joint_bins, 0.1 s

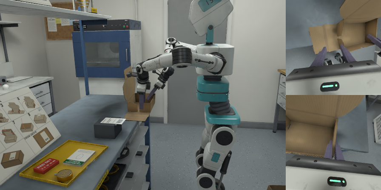R joints 108 22 -128 122 48 -66 115, 484 -96 918, 60 -1 -80, 1 -100 2, 9. L joints 114 56 -123 107 111 -55 42, 469 200 967, 11 -37 -92, 1 -93 37, 60. Torso joints 394. Base. Camera 190 1562 1400, 19 -95 -26, -98 -19 -3

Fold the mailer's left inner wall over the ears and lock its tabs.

128 128 128 128 128 128 128 8 122 145 128 126 129 128 109 120 128 128 128 128
